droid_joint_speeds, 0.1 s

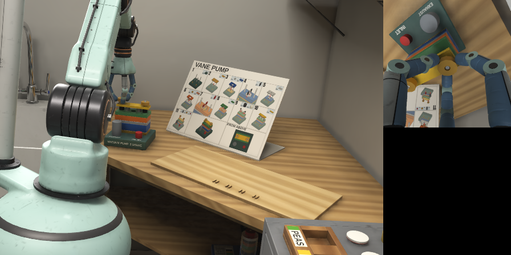R joints -39 35 75 -6 64 -15, 450 369 153, 0 0 -100, 56 83 0, 28, tips 0 -22 146, 20 11 146, -19 11 146. Torso joints 275. Base. Camera -626 -762 558, 76 57 -31, 62 -78 7

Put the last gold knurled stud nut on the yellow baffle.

[0.00, 0.00, 0.00, 0.00, 0.00, 0.00, 0.69, 0.000, -0.030, 0.001, 0.020, 0.015, -0.001, -0.024, 0.018, 0.000, 0.000, 0.000, 0.000, 0.00]
